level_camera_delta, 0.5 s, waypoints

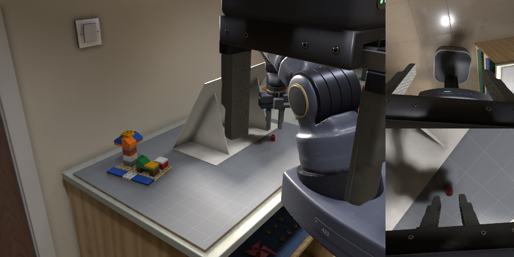R 276 508 1195, 0 100 0, 100 0 5, 30. L 69 122 244, 0 100 0, -55 0 83, 110. Base. Camera 577, -1 39 92, 100 3 0

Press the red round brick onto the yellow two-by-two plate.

R498508501501500500500 L500500500 B501500500
